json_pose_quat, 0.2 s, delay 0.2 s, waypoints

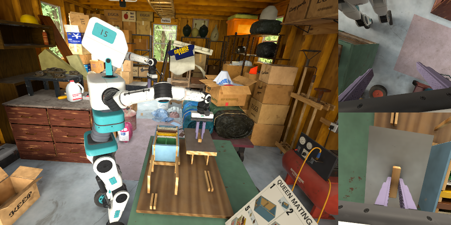R 526 -414 139, 0 0 -100, -88 47 0, 22. L 439 199 267, 0 0 -100, 0 100 0, 128. Base. Camera -101 -1201 689, 42 83 -37, 90 -44 5
{"right": {"position": [0.526, -0.414, 0.139], "rotation": [0.000, 0.513, -0.859, -0.001], "gripper": 0.022}, "left": {"position": [0.439, 0.199, 0.267], "rotation": [0.000, 0.000, 1.000, 0.000], "gripper": 0.128}, "base": [0.000, 0.000, 0.000]}

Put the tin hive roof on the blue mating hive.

{"right": {"position": [0.525, -0.413, 0.174], "rotation": [-0.001, 0.516, -0.857, 0.002], "gripper": 0.012}, "left": {"position": [0.439, 0.200, 0.266]}}
